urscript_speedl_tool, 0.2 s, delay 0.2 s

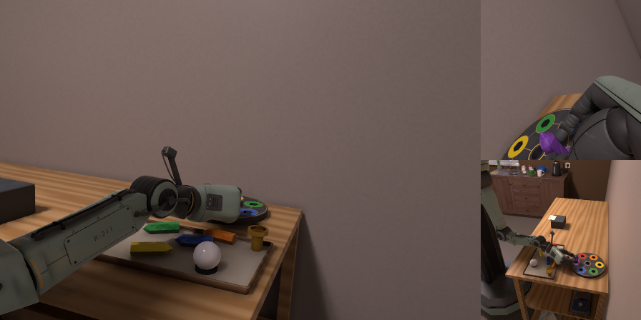R -30 244 836, -3 36 93, 100 0 4, 8, tips 20 37 148, 21 73 150, 8 54 75, -13 51 68. Base. Camera 1098, 1 16 99, 100 -7 0

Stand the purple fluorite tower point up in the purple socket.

speedl(in_tool([0.001, -0.001, -0.002, 0.00, 0.00, 0.00]), a=5)
rq_move(234)
set_thumb([0.000, 0.000, 0.000])
set_index([-0.001, 0.005, 0.000])
set_middle([0.000, 0.000, 0.000])
set_ring([0.000, 0.000, 0.000])
set_base([0.000, 0.000, 0.00])
